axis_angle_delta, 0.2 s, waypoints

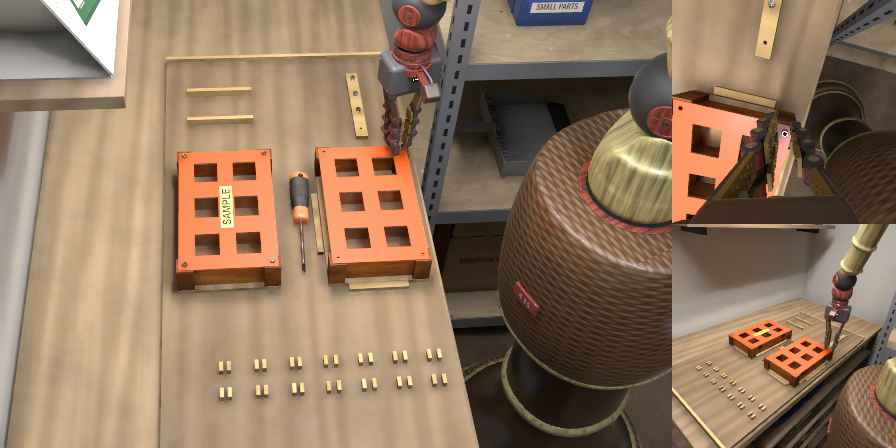R 261 -321 90, 0 0 -100, -99 12 0, 15. Base. Camera 978 623 1208, -35 -55 -75, -87 48 5

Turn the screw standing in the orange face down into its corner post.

position: 0.3 0.1 0.0; rotation: 0.00 -0.01 1.00 29.5
base: 0.1 0.0 0.0
